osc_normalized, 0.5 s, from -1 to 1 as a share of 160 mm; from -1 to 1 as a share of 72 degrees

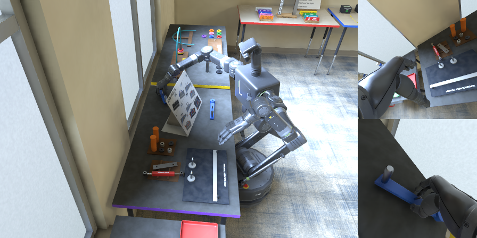R 532 -496 29, 0 0 -100, 100 -4 0, 22, tips 15 26 124, 24 63 126, 6 64 125, -10 40 60, -21 40 54. L 452 458 372, 0 0 -100, -98 21 0, 96, tips 15 12 123, 21 -106 124, 4 -106 125, -13 -107 122, -28 -104 102. Base. Camera 1021 1319 1313, -25 -73 -63, -95 33 0

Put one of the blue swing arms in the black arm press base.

[0.004, 0.002, 0.029, 0.000, 0.000, 0.000, 0.85, 0.000, 0.000, 0.000, 0.000, 0.000, 0.000, 0.000, 0.000, 0.000, -0.002, 0.009, -0.023, -0.006, 0.006, -0.027, -0.001, 0.001, 0.000, 0.000, 0.000, 0.000, -1.00, 0.000, 0.000, 0.000, 0.000, 0.000, 0.000, 0.000, 0.000, 0.000, 0.000, 0.000, 0.000, 0.000, 0.000, 0.000, 0.000, 0.000, 0.000]
